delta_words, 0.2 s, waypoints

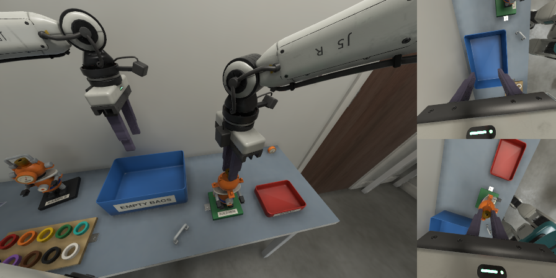R 61 328 245, -1 100 0, 37 1 -93, 25. L -232 272 327, 0 100 0, 19 0 -98, 67. Base. Head 13 40. Camera 529, 0 64 77, 100 0 0

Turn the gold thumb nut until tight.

R right 0 cw 25 open 15 L down 1 B500500500
